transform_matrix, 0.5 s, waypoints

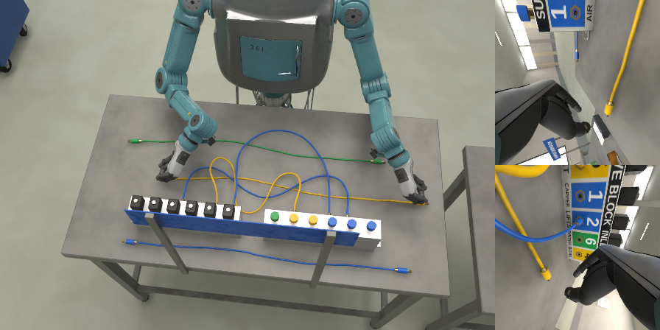R 518 -315 74, 0 -77 -64, 100 1 0, 14, tips 15 26 124, 16 67 125, 7 43 74. L 504 515 78, -1 77 -63, -100 -2 -1, 14, tips 15 -26 124, 15 -68 125, 6 -43 74. Base. Camera 1147 112 1427, -45 -10 -89, -13 99 -4
right matrix: -0.003 1.000 0.005 0.518 0.642 0.006 -0.766 -0.315 -0.766 0.000 -0.642 0.074; gripper: 0.014; thumb: 0.015 0.026 0.124; index: 0.016 0.067 0.125; middle: 0.007 0.043 0.074
left matrix: 0.019 -1.000 -0.012 0.504 -0.634 -0.021 0.773 0.515 -0.773 -0.007 -0.634 0.078; gripper: 0.014; thumb: 0.015 -0.026 0.124; index: 0.015 -0.068 0.125; middle: 0.006 -0.043 0.074
base: 0.000 0.000 0.000

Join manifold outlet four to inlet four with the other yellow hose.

right matrix: -0.091 0.990 0.104 0.513 0.642 0.138 -0.754 -0.306 -0.761 -0.002 -0.649 0.012; gripper: 0.015; thumb: 0.016 0.026 0.124; index: 0.015 0.068 0.125
left matrix: 0.018 -1.000 -0.024 0.505 -0.636 -0.030 0.771 0.512 -0.771 0.001 -0.637 0.015; index: 0.015 -0.067 0.125
